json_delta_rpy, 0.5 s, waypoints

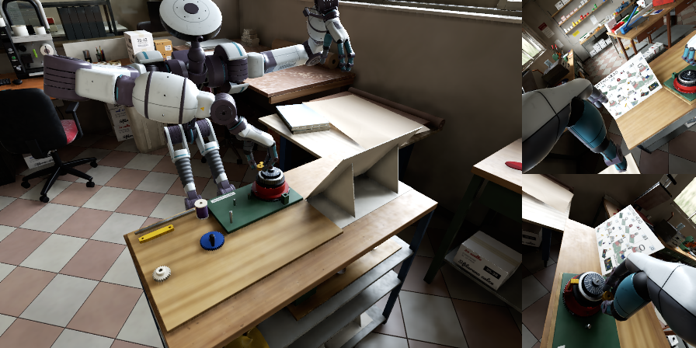R 675 17 172, 0 -1 -100, 43 90 -1, 17, tips 21 38 153, 33 77 155, 9 75 155. L 477 483 423, 0 0 -100, -100 0 0, 119, tips 21 14 152, 30 -130 154, 6 -130 154. Base. Camera 1467 -424 746, -72 41 -56, 49 87 0

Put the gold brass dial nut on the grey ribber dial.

{"right": {"position": {"x": -11.0, "y": 55.0, "z": -0.9}, "rotation": {"roll": 0.3, "pitch": -0.1, "yaw": -0.6}, "grip": 0.03, "thumb": {"thumb_x": 0.9, "thumb_y": 13.7, "thumb_z": -3.9}, "index": {"index_x": -1.2, "index_y": -7.1, "index_z": -2.0}, "middle": {"middle_x": -0.7, "middle_y": -5.3, "middle_z": -2.0}}, "left": {"position": {"x": 0.0, "y": -0.3, "z": 0.1}, "rotation": {"roll": -0.1, "pitch": 0.0, "yaw": 0.0}}, "base": {"forward": 0.5, "left": 0.1, "turn_left": 0.0}}
